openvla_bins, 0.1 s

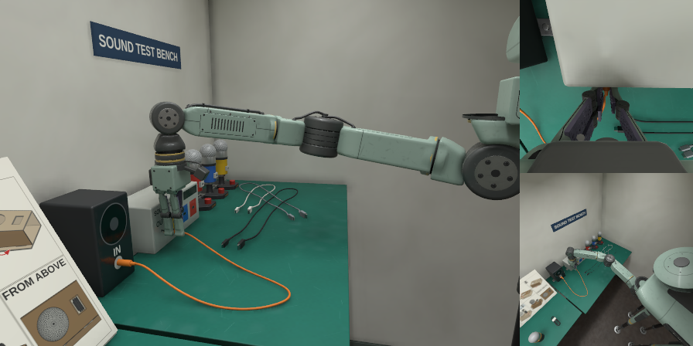R -190 122 788, 3 98 21, 22 -22 95, 10. Base. Camera 1145, -1 -98 -22

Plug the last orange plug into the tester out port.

124 128 129 128 128 129 0 128 128 128
